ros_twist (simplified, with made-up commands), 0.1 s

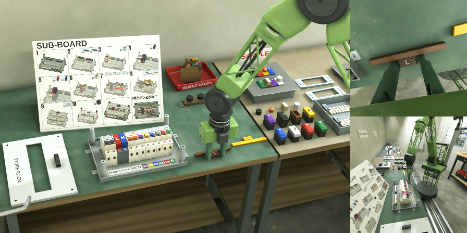R 714 20 3, 0 0 -100, -61 -79 0, 38. Base. Camera 176 1213 1165, 40 -68 -61, -84 -54 5

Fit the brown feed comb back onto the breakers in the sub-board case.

twist: {linear: {x: 0.000, y: 0.000, z: 0.000}, angular: {x: 0.00, y: 0.00, z: 0.00}}
gripper: {position: 0.032}
cmd_vel: {linear: {x: 0.000, y: 0.000}, angular: {z: 0.00}}
